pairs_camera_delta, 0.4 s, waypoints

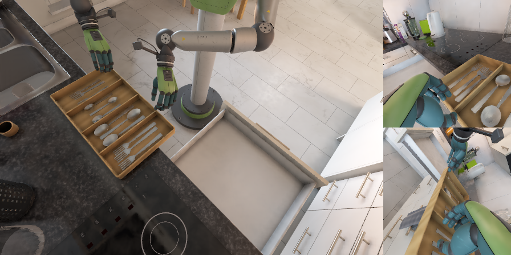R -364 -260 765, -21 67 71, 65 64 -41, 32, tips 15 24 124, 22 70 126, 4 71 125, -12 71 121, -28 72 110. L -138 -96 695, -43 61 66, -42 -78 45, 32, tips 15 -23 124, 21 -70 126, 4 -70 125, -13 -70 122, -28 -73 109. Camera 801, 6 -44 -90

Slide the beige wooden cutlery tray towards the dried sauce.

R: position x=+76 y=-30 z=+34 rotation rx=+2.2 ry=+1.6 rz=+0.9 grip=+1 thumb thumb_x=+0 thumb_y=+0 thumb_z=+0 index index_x=+0 index_y=+0 index_z=+0 middle middle_x=+0 middle_y=+1 middle_z=+0 ring ring_x=+0 ring_y=+0 ring_z=+0 little little_x=+0 little_y=+0 little_z=+0 | L: position x=+23 y=-11 z=+36 rotation rx=+0.8 ry=+2.3 rz=+4.1 grip=+1 thumb thumb_x=+0 thumb_y=+0 thumb_z=+0 middle middle_x=+0 middle_y=+0 middle_z=+0 ring ring_x=+0 ring_y=+0 ring_z=+0 little little_x=+0 little_y=+0 little_z=+0
